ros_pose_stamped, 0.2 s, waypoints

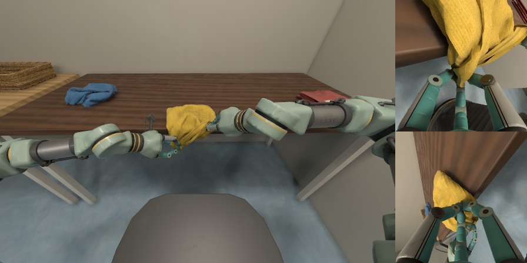R 508 -64 831, 71 39 -59, -68 17 -71, 1, tips 0 -3 146, 6 6 148, -12 7 144. L 475 86 748, 48 -66 -58, 2 -65 76, 2, tips 0 8 148, 8 -6 148, -7 -5 148. Base. Head 0 40. Camera 109 0 1132, 76 0 -65, 0 -100 0
right_pose: {position: {x: 0.5085, y: -0.0639, z: 0.8309}, orientation: {x: -0.632, y: 0.629, z: -0.130, w: 0.434}}
right_gripper: {position: 0.0007}
right_thumb: {thumb_x: 0.0000, thumb_y: -0.0027, thumb_z: 0.1462}
right_index: {index_x: 0.0063, index_y: 0.0061, index_z: 0.1478}
right_middle: {middle_x: -0.0116, middle_y: 0.0071, middle_z: 0.1444}
left_pose: {position: {x: 0.4755, y: 0.0855, z: 0.7478}, orientation: {x: 0.881, y: 0.111, z: 0.223, w: 0.402}}
left_gripper: {position: 0.0020}
left_thumb: {thumb_x: 0.0000, thumb_y: 0.0080, thumb_z: 0.1476}
left_index: {index_x: 0.0079, index_y: -0.0063, index_z: 0.1481}
left_middle: {middle_x: -0.0071, middle_y: -0.0053, middle_z: 0.1480}
base: {forward: 0.0000, left: 0.0000, turn_left: 0.000}
head: {pan: 0.000, tilt: 0.699}

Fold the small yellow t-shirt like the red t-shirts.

right_pose: {position: {x: 0.5084, y: -0.0636, z: 0.8309}, orientation: {x: -0.632, y: 0.629, z: -0.129, w: 0.434}}
right_gripper: {position: 0.0440}
right_thumb: {thumb_x: 0.0000, thumb_y: 0.0281, thumb_z: 0.1218}
right_index: {index_x: -0.0319, index_y: -0.0181, index_z: 0.1072}
right_middle: {middle_x: 0.0221, middle_y: -0.0128, middle_z: 0.1146}
left_pose: {position: {x: 0.4755, y: 0.0860, z: 0.7485}, orientation: {x: 0.880, y: 0.115, z: 0.224, w: 0.401}}
left_gripper: {position: 0.0493}
left_thumb: {thumb_x: 0.0000, thumb_y: -0.0259, thumb_z: 0.1212}
left_index: {index_x: -0.0316, index_y: 0.0181, index_z: 0.1074}
left_middle: {middle_x: 0.0304, middle_y: 0.0180, middle_z: 0.1074}
